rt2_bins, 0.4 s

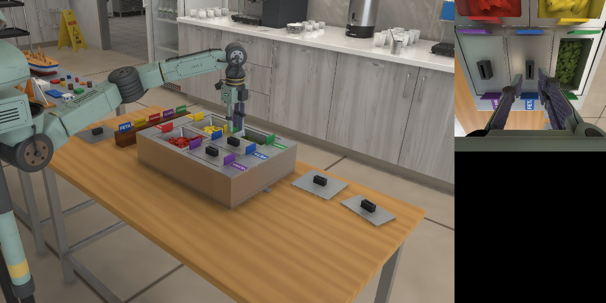R 862 -181 198, 1 0 -100, 100 1 1, 30. Base. Camera -128 -1064 750, 66 61 -44, 68 -73 2

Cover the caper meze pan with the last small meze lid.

0 128 128 128 128 128 128 192 136 110 128
